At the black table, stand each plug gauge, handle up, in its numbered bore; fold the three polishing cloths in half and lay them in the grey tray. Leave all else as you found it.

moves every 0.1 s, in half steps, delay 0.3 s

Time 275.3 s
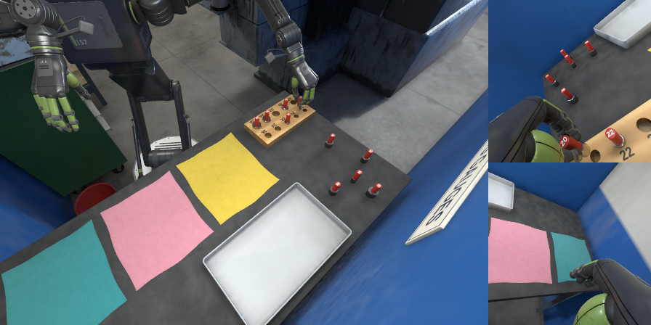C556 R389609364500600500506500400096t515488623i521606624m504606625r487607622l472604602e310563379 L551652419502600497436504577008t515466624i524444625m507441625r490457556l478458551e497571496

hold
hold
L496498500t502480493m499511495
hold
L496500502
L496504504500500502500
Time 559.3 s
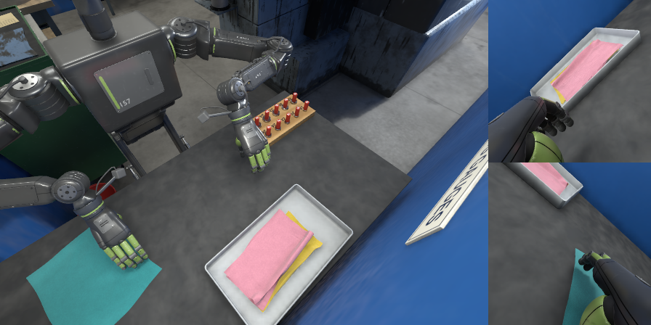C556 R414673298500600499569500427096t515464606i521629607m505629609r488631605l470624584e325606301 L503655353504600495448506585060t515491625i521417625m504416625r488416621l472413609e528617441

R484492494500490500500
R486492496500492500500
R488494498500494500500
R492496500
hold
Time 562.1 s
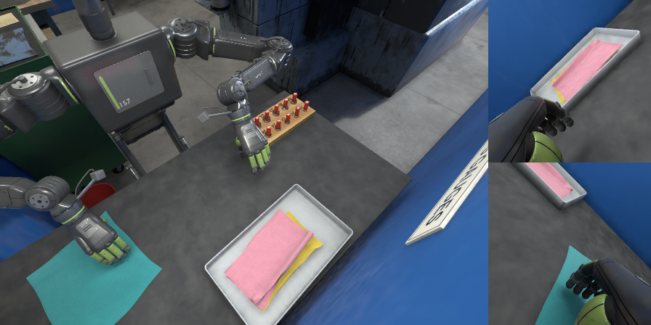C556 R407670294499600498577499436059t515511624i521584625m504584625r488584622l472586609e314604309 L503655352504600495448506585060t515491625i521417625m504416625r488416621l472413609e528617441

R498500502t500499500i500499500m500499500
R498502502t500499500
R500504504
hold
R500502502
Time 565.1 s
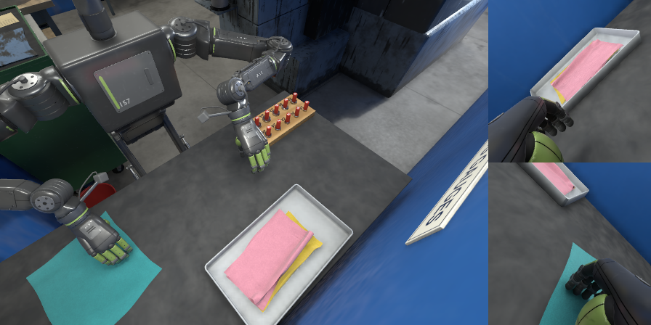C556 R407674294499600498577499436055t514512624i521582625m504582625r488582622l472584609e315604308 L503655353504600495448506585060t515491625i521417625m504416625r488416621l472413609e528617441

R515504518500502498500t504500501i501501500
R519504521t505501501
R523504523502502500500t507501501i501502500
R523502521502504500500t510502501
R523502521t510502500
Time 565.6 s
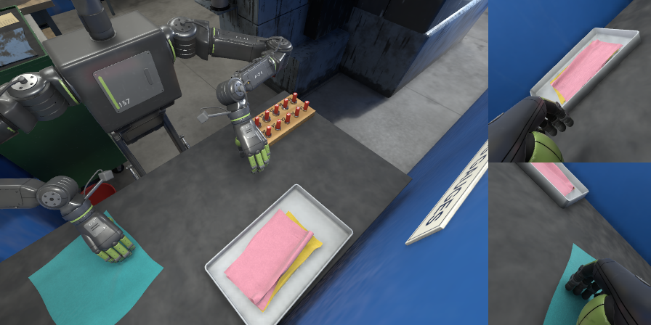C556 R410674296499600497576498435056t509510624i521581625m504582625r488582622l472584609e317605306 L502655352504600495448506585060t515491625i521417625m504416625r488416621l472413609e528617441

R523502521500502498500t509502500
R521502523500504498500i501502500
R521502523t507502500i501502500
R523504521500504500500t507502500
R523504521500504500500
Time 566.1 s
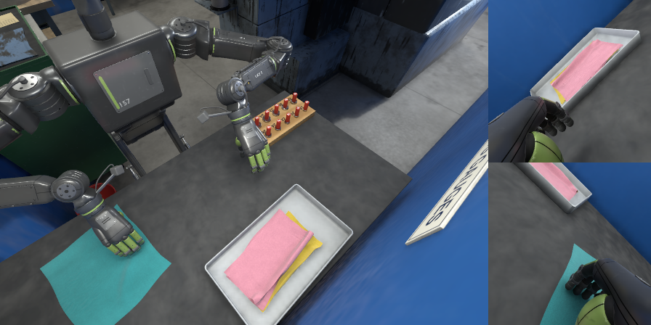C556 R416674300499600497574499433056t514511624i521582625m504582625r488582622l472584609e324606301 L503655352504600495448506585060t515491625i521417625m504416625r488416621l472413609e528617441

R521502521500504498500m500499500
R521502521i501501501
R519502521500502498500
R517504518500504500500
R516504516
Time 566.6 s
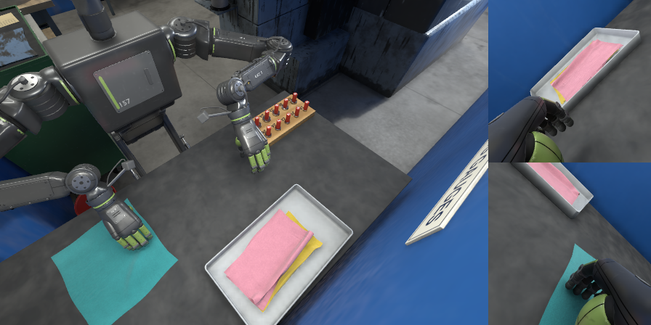C556 R421674304499600497572499430056t515512624i521582625m504582625r488582622l472584609e332608297 L503655352504600495448506585060t515491625i521417625m504416625r488416621l472413609e528617441

R512502514
R508502510t503501501
R506504510
R504504508t501501501
Rt502501500i500500499
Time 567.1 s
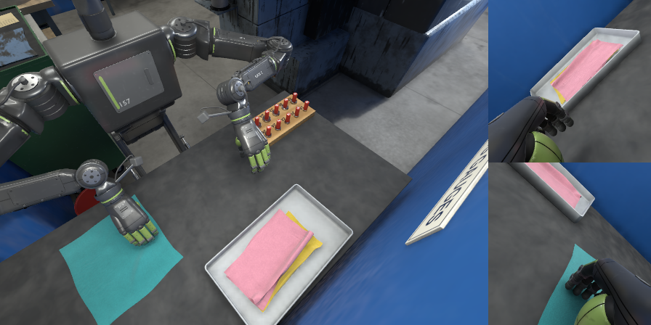C556 R424674307499600497570499429055t518512624i521582626m504581625r488582622l472584609e338610295 L503655352504600495448506585060t515491625i521417625m504416625r488416621l472413609e528617441

R502504506
hold
R500504504500502498500
hold
Rm500501500
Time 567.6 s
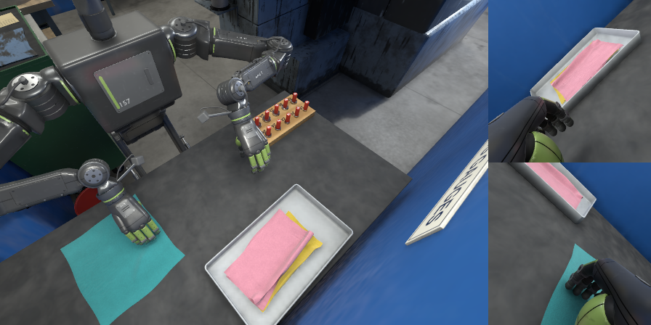C556 R425674307499600497570499429055t515512625i521582625m504581625r488582622l472584609e340610294 L503655353504600495448506585060t515491625i521417625m504416625r488416621l472413609e528617441

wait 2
R502504506
R504502508
R508502510
R512502512t505500500i500500501
R514502516500502498500
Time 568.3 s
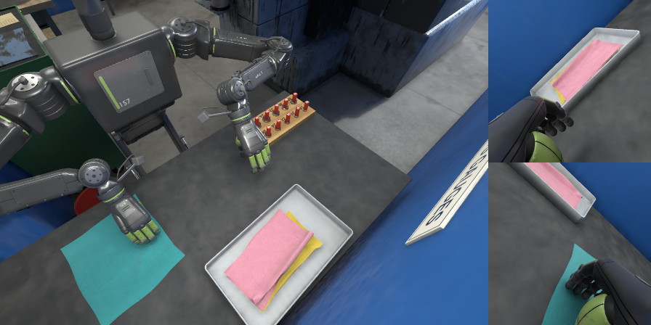C556 R425674307499600498570499428055t514512624i521582625m504582625r488582622l472584609e340610294 L503655353504600495448506585060t515491625i521417625m504416625r488416621l472413609e528617441

R515504518t506501500
R519504521500502500500
R521502523
R523502523500502500500t505501500
R525504523i501500500
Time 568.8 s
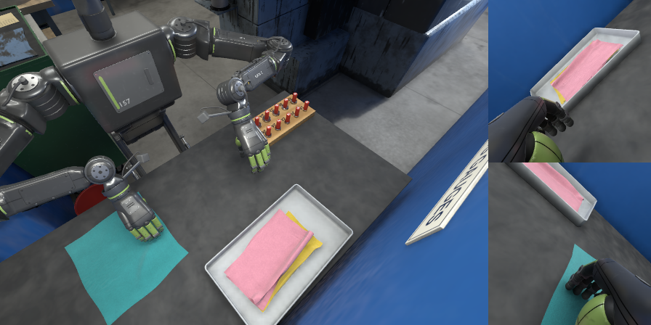C556 R428674310499600497569499428055t514512624i520582626m504582625r488582622l472584609e344611293 L503655352504600495448506585060t515491625i521417625m504416625r488416621l472413609e528617441

R525504525502502500500
R523504525502504500500
R523504525
R525504525500502500500t502500500
R525504525i502500500
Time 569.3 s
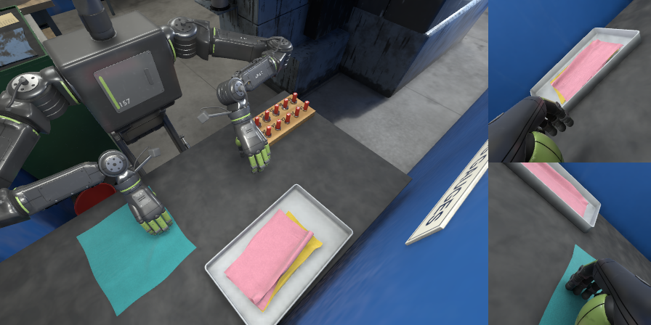C556 R435674315499600498567499426055t517512624i520582626m504582625r488582622l472584609e355614291 L503655352504600495448506585060t515491625i521417625m504416625r488416621l472413609e528617441

R523504525t502500501
R523502523502502500500
R519504521
R517504518500502498500t504501500
R514504516
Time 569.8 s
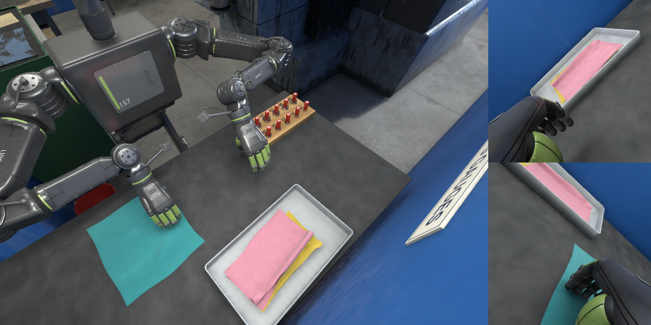C556 R441674320499600497566499425055t514511624i521582625m504582625r488582622l472584609e365616291 L503655353504600495448506585060t515491625i521417625m504416625r488416621l472413609e528617441

R512504514t506501500
R510502510500502500500t507501500i500501499
R506502508
R504504508t507501500
Ri500501500
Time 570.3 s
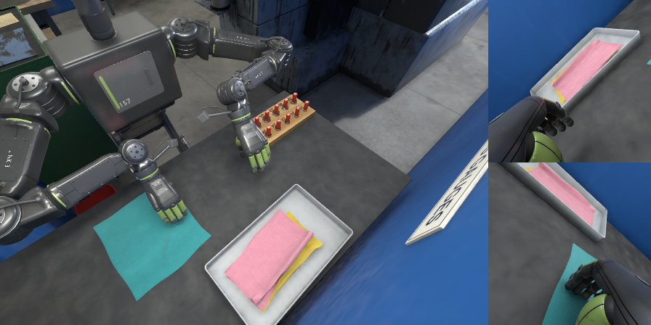C556 R444674323499600498564499424055t513512624i522581625m504582625r488582622l472584609e372617291 L503655353504600495448506585060t515491625i521417625m504416625r488416621l472413609e528617441

hold
Ri500500501m500499500
R502502504
Rt507498501i500503501m500502500r500503500l500503500 L498498500i500499500r500499500
R500500504i500504500 L496498500
R500496504t504497500 L492500498
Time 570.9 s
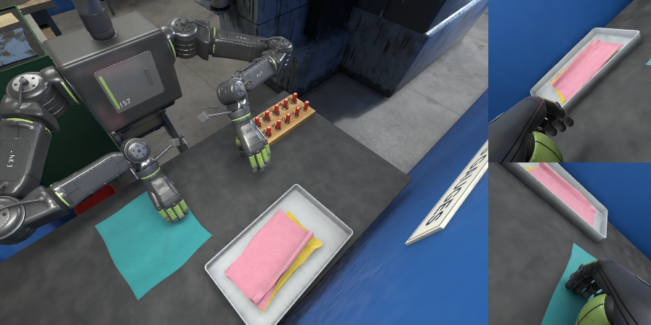C556 R445674323499600497564499423055t515512624i521582625m504582625r488582622l472584609e374618291 L503655353504600495448506585060t515491625i521417625m504416625r488416621l472413609e528617441

R500490502i500504500 L486500494e500496484
R498482502t500497500i500501500 L480500491
R494476498t496499500i500499500 L476502489
R488478492t495500500i500498500 L470502487
R482484484500498500500 L466502483
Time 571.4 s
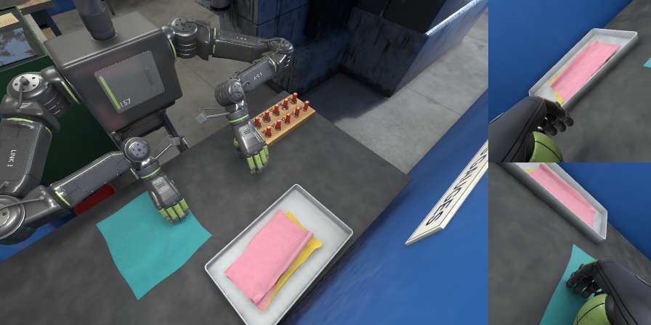C556 R445672324499600498564499423061t520509624i521586625m504584625r488585622l472587609e374617291 L501655351504600495447506585060t515491625i521416625m504416625r488415621l472413609e528617439

R477488477500496500500t498501500 L463504481502498500500
R473492473500496500500 L457506479
R469496469500494500500 L453506477
R467498469500494498500 L453506475500498500500
R467498467500494498500 L451506475
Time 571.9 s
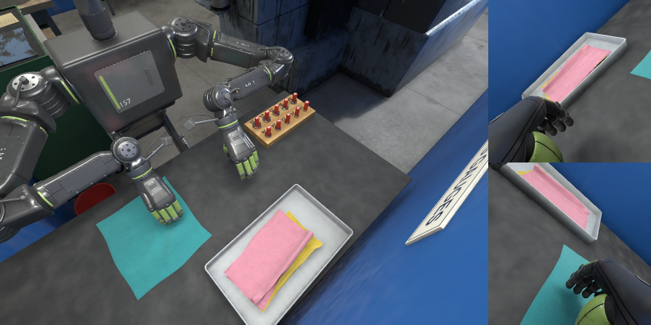C556 R441668319499600498565499424061t515509625i521585625m504584625r488585622l472587609e368614290 L492656347503600496447505585060t515491625i521416625m504416625r488415621l472413609e527619430

R467498467500494500500 L449506475502498500500e480506437
R467498467500494500500 L449506475502496500500
R467498467500496500500 L451506475
R467498467500496500500 L453506475500498502500
R467498467500494500500 L451506475500498502500
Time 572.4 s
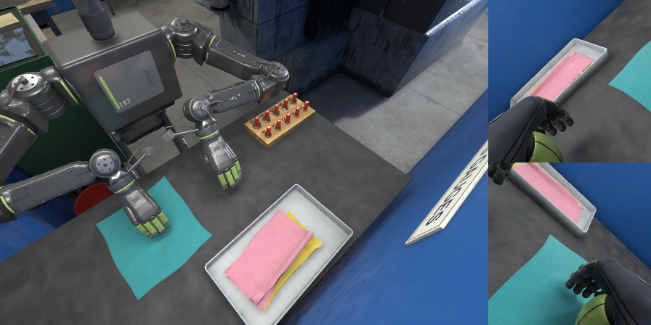C556 R433668310500600498570499428060t515509625i521585625m504584625r488585622l472587609e350611291 L479659339503600497445504584060t515491625i521416625m504416625r488415621l472413609e522622413

R467496467500494500500 L451506475502498500500
R467496467500496500500 L453506477502498500500
R469498469498494498500 L453506477500498500500e465502453
R469498469500494498500 L451506477500498500500
R469498469500496500500 L453504477500498500500
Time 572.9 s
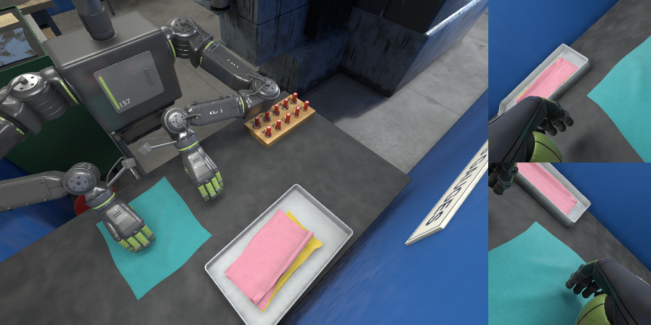C556 R423668300500600498573499432060t515509625i521585625m504584625r488585622l472587609e334608296 L466661331503600498443503582060t515491625i521416625m504416625r488415621l472413609e513626398

R471496471500496500500 L457506479500498500500
R475496473500496500500 L463510481
R477498475498496500500 L468516487500498502500
R481500481 L474520491
R484506486 L482520495500500500500
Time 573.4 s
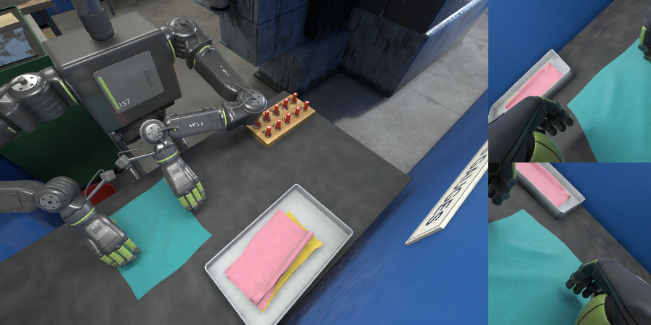C556 R415668291500600498576499435060t515509625i521585625m504584625r488585622l472587609e321605303 L453663324503600499442503581060t515491625i521416625m504416625r488415621l472413609e503627385

R488510490 L488520500
R494510496 L492518502
R496508500500500500500 L496512502
R500506502 L498508502
R500502502
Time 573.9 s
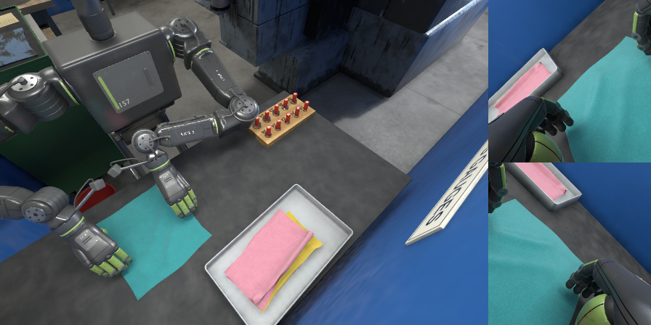C556 R410670286500600498577498437060t515509625i521585625m504584625r488585622l472587609e317605306 L447669322503600500441502581060t515491625i521416625m504416625r488415621l472413609e497630382

hold
L500498504
hold
hold
R502500504 L500500502
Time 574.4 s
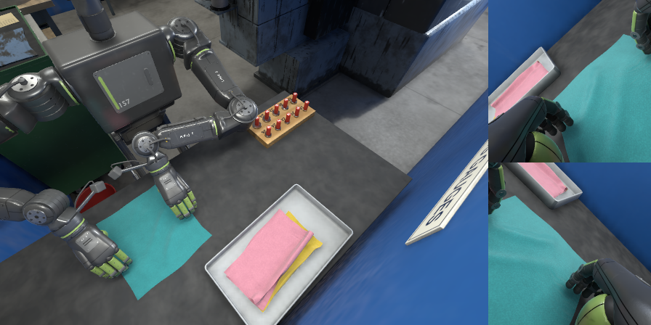C556 R410671286500600498577498437060t515509625i521585625m504584625r488585622l472587609e317605306 L447671322503600500441502581060t515491625i521416625m504416625r488415621l472413609e496632382

R502502504 L500502502
R502506506 L500506502e500496498
R502508506 L500508502
R504508506 L502508502
R504506506 L502508502
R502504506 L500504502
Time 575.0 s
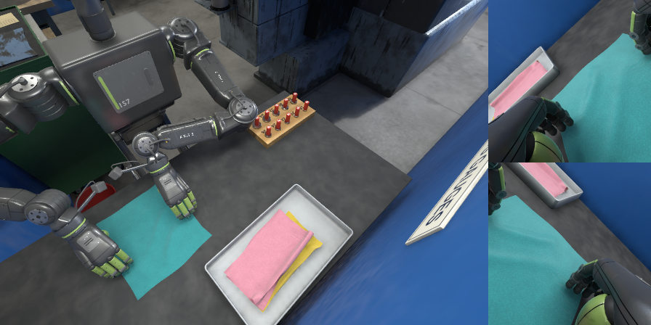C556 R410672286500600498577498436060t515509625i521585625m504584625r488585622l472587609e317605306 L447672322503600500441502581060t515491625i521416625m504416625r488415621l472413609e496632382

R502504504 L500502502
hold
Rt502501500
Rt503501500
hold
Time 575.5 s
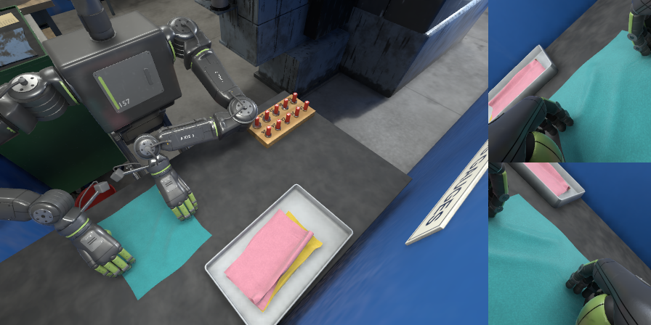C556 R411674287500600498577498437061t513509624i521585625m504584625r488585622l472587609e318606305 L447674322503600499441502581060t515491625i521416625m504416625r488415621l472413609e496632382

hold
Rt504502500 L500500502
L500504502
L500506504
L500508504
Rt505502501 Lt501500500
L502506502
R500504504m500501500
hold
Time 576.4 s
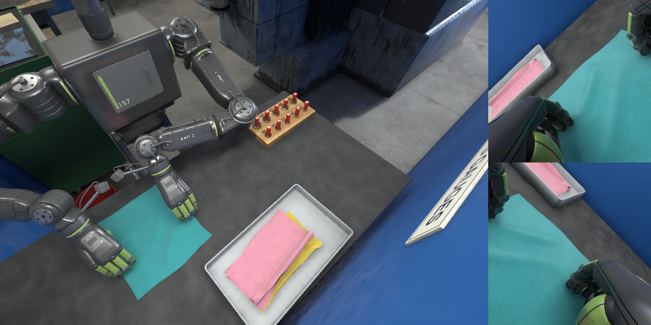C556 R411674287500600498577498437061t514508624i521585625m504584625r488585622l472587609e318606305 L447674322502600499441502581060t514491624i521416625m504416625r488415621l472413609e496633383

R500504504t506503500m500500501
Rm500499500 Lt502500500m499499500
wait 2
R502502502t502506500i500495500m500495500r500495500l500495500 Lt501495500i500505500m500505500r500505500l500506500
R504502500t501506500 L504504500
R504504498i500495500m500495500r500495500l500496500 L506504498i500505500r500505500l500506500
R504502496t501501500i500495500m500495500r500495500l500496500 L508506496t501499500i500505500m500505500r500505500l500506500
R506502496i500495500m500495500r500495500l500495500 L508506496i500505500m500505500r500505500l500506500
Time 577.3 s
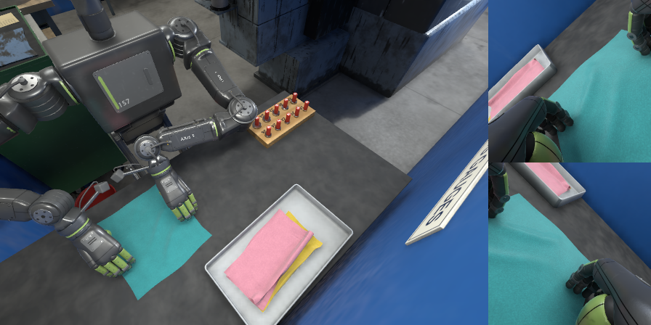C556 R411674287500600498578499437060t514509624i521584625m504584625r488584622l472586609e318606305 L447674322502600500441501581060t514491624i521417625m504416625r488416621l472415609e496633383

R506504494t501501500i500495500m500495500r500495500 L508506496i500505500m500505500r500505500l500506500
R506504494i500495500m500495500r500495500l500495500 L508506496t500497500i500505500m500505500r500505500l500506500
R506502494t501503500i500495500m500495500r500495500l500495500 L508506496i500505500m500505500r500505500l500506500
R504504494i500495500m500495500r500495500l501495500 L508506496i500505500m500505500r500505500l500505500
R504504494i500495500m500495500r500495500l501495500 L508506498t500496500i500505500m500505500r500505500l500505500
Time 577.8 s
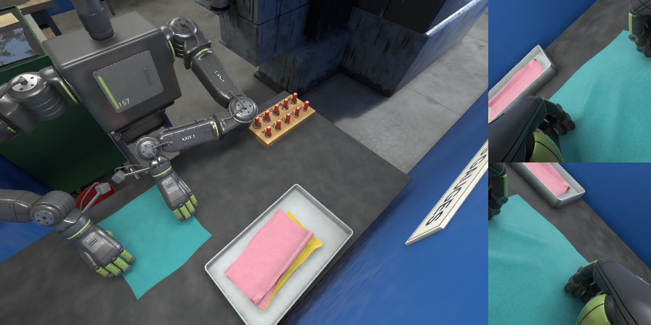C556 R412674286500600498577498437056t514505624i521576625m504576625r488576622l472578609e319606305 L448674321502600499441502581056t515495624i521424625m504423625r488424622l472425609e497632383

R504502496i500495500m500495500r500495500l500495500 L508506498i500505500m500504500r500505500l500505500
R504504494i500495500m500495500r500495500l500495500 L508506496i499505500m500504501r500505500l500505500
R504504494i500494500m500495500r500495500l500495500 L508506498i499505500m500504501r500505500l500505500
R504504494i500495500m500495500r500495500l500495500 L508506498i500505500m500505500r500505500l500505500
R504504494i500494500m500495500r500495500l500495500 L508506498i500506500m500505500r500505500l500505500
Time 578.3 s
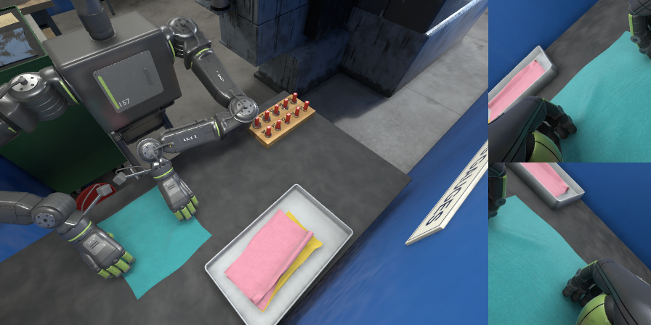C556 R413674285501600498577498437049t514505624i521569626m504569625r488568622l473570609e320606304 L449674319502600499441502581050t515495624i522431625m504430625r488432621l472434609e497632383

R502504494i499494500m500495500r500495500l500495500 L508506498i500505500m500505500r500505500l501505500
R502504494i499494500m500495500r500495500l500494500 L508508498i500506500m500505500r500505500l501505500
R502504494i499494500m500495500r500495500l500494500 L508506498i500506500m500505500r500505500l500505500
R502504494i500494500m500495500r500495500l500494500 L508506498i500506500m500505500r500505500l500505500
R502504494i500494500m500495500r500495500l500494500 L508508498i499506499m500505500r500505500l500505500
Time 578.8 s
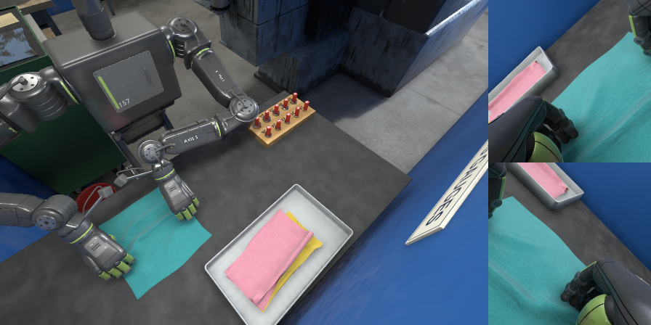C556 R415674283501600498577498437040t515506624i522561626m504561625r488560622l472562609e321606303 L450674318502600499441502581041t515494624i521439626m504438625r488440622l472442609e497632383

R500504494i500494499m500495500r500495500l500494500 L508506500i499506499m500505500r500505500l500505500
R500504494i500494499m500495500r500495500l501494500 L508506500i500505499m500504500r500505500
R502504494i500495499m500495500r500494500 L508506498i500505500m500505500r500505500
R502504494m500495500 L508506498m500504500r500504500
Rt500515500m500499499 L508506498t500498500i500504499m500504500
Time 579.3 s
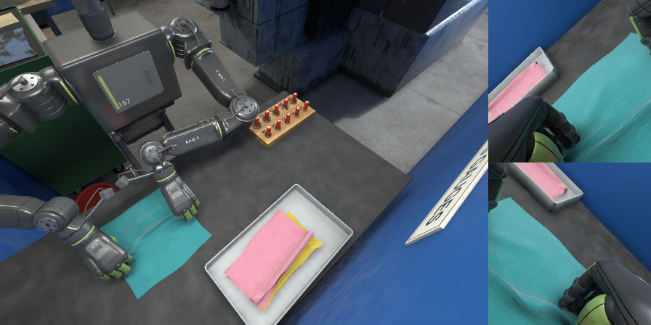C556 R416674282501600498577498437031t515507624i521552626m504553625r488552622l472553610e323607302 L451674317502600499441502581032t515494624i521447625m504445625r488448622l472449609e497632383

R500504498t500523499i499496499m500498499 Lt500488500i499500500m500500501
Rt501529497i499493497m500496498 Lt500480499i499503499m500501500
Rt501530496i499492497m500494498 Lt501474498i499506498m500502499
R502502496t501524496 Lt502472496i499510496m500505498
R502502498t501517496 Lt502477496m500506498
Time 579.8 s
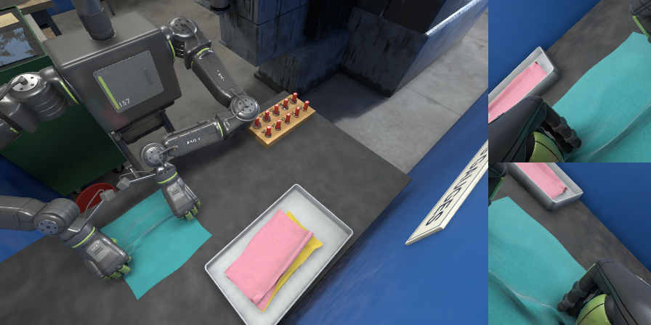C556 R417674281500600498577499437023t516509624i521545624m504548625r488547622l473549610e323607302 L452674316502600499441502581027t515494624i521453625m504451625r488453622l472451609e498631383

Rt501516496 Lt502481496m500505499
R500504500t501516496i499496498
Lt501483496
L504506500
hold
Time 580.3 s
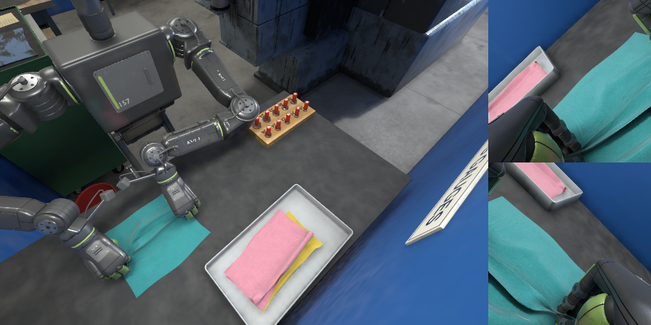C556 R417674281500600498577498437002t516527623i521542622m504545624r488546622l473549610e323607302 L452674316502600500441501581002t515474623i520458622m504456623r488453622l472451609e498631383

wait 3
L506504500
R500502500 L506502500
R500498500 L504500500
R502494500 L504496500
R502490502 L504490502
R500486502 L502484502
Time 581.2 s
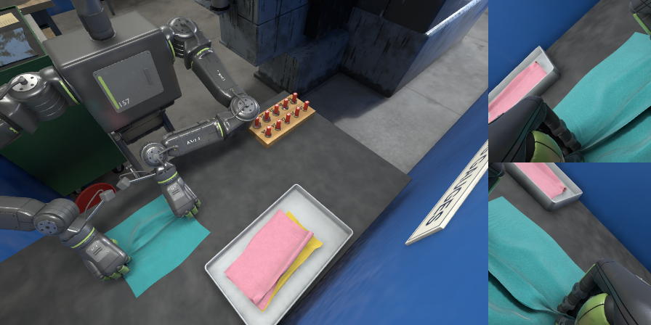C556 R417673281500600498577498437002t516527624i521542623m504545624r488546622l473549610e323607302 L452674316502600500441501581001t515473624i520457623m504456624r488453622l472451609e498631383

R498482502 L500480504498500500500
R500480504 L500480504
R500480504 L500482504
R500480502 L502482504
R500480500 L500482502
